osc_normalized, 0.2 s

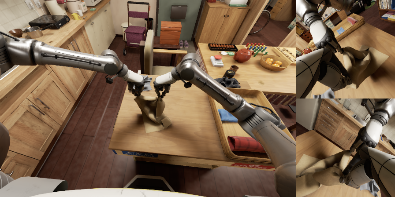R 568 -33 133, -1 0 -100, 7 100 0, 0, tips 17 42 135, 18 56 136, 7 48 68, -11 47 60. L 570 95 133, 0 0 -100, -7 100 0, 0, tips 17 -41 134, 18 -56 135, 7 -48 68, -11 -47 60. Base. Camera 133 6 637, 63 4 -78, 7 -100 0

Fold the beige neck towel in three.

[0.102, -0.002, -0.096, 0.000, 0.000, 0.000, 1.00, 0.000, 0.000, -0.006, 0.000, 0.000, 0.000, 0.000, 0.000, 0.000, 0.000, 0.000, 0.000, 0.099, 0.001, -0.092, 0.000, 0.000, 0.000, 1.00, 0.000, 0.000, 0.000, 0.000, 0.000, 0.000, 0.000, 0.000, 0.000, 0.000, 0.000, 0.000, 0.000, 0.000, 0.000]
